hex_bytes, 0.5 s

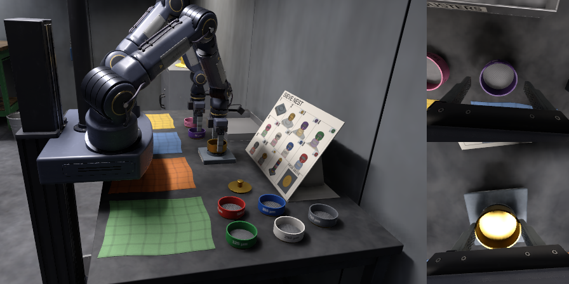R 40 495 1219, 0 100 0, 23 0 -97, 78. L -51 494 1447, 0 100 0, 22 0 -98, 102. Base. Camera 552, 2 37 93, 100 -5 0

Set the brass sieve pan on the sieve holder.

7F780485E8008008007F480080080080080080012A800800800
